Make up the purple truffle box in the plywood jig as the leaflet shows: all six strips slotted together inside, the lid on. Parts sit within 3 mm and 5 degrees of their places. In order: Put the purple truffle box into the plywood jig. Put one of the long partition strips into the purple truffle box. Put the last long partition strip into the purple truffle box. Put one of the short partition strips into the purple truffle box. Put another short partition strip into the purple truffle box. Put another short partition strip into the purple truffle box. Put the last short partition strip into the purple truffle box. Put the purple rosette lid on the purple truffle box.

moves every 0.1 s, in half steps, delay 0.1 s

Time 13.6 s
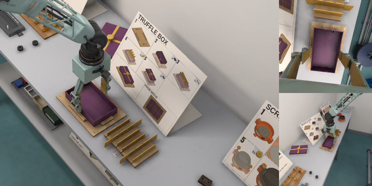C550 R483862538500600499424499435115e410696496

R500500500
hold
hold
R500500500500500500522
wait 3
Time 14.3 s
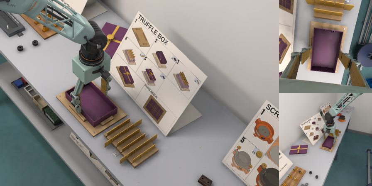C550 R483862538500600499424499435129e410696496

hold
hold
R500494500
R500480500
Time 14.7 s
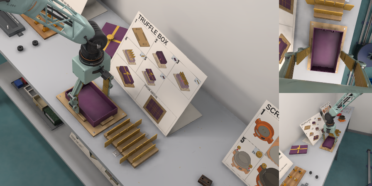C550 R483862538500600499424499435138e409696496

R502464499500502500460
R505450496500506500460
R509456491498512501460
R515476484498522501500
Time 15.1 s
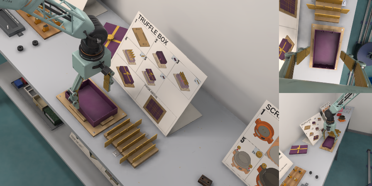C550 R484853537500600499421499438126e407691494

R523496478500530500460
R528504471500534500460
R530502470500536500460
R528504471500538500460
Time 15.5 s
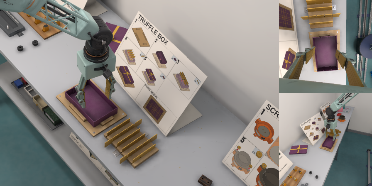C550 R490852532499600499409499459086e410692490

R528504471500540500460
R530504470500538500460
R528504471499538498460
R526504470499538498472
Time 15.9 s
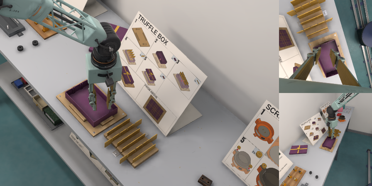C550 R496853526499600500401499487029e414695486

R527502469499538498500
R530504470499538498500
R529504473500538500500
R528502471500538500500
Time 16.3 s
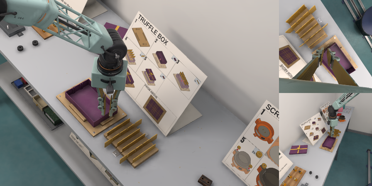C550 R501854520499600500401499515015e417697483

R529504468499538498500
R528504471499538498500
R528504471499538498500
R529504468499538498500
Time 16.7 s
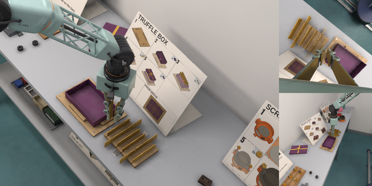C550 R508855513499600500410499543015e420700479

R528504471499538498500
R529504473499538498500
R527504474499536498500
R523502474499532498500
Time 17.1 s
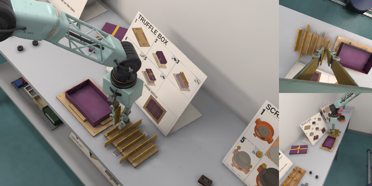C550 R514855507499600500425500566015e424702475

R517502481499524498500
R512502488500516500500
R507500492500508500500
R503500496499504498500
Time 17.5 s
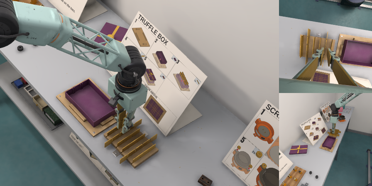C550 R516856504499600500434499575015e425704473

hold
hold
hold
R502514499
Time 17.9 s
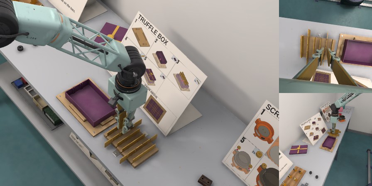C550 R516856504500600499435500576015e425703473

R502528499
R500534500
R500528500
R500516500
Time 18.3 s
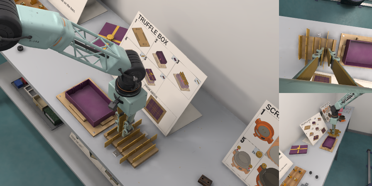C550 R517861504500600499435500576015e427707474

hold
hold
R500498500500500500485
hold
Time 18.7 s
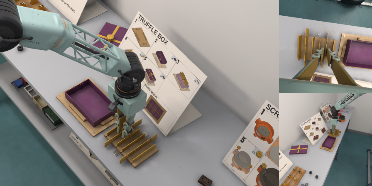C550 R517862504500600499435500576014e427707474

hold
hold
R500498500
R500484500
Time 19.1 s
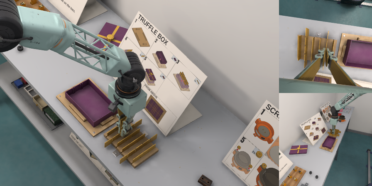C550 R517862504500600499435500576001e427707474

R500468500
R499442503500498500500
R496426506500492500500
R487438515501482502500
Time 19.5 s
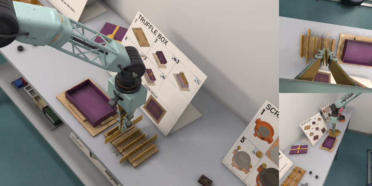C550 R516851504501600500433501574001e423701473

R481470525499472503500
R477494531499464503500
R473500533498462501500
R473500533500462500500
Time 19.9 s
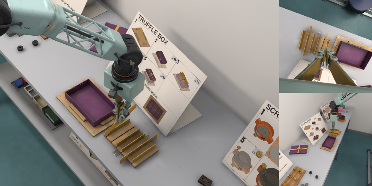C550 R512847510500600499417500556001e420697476

R474500534501462502500
R473498533501460502500
R473500533501460502500
R475500532501462502500
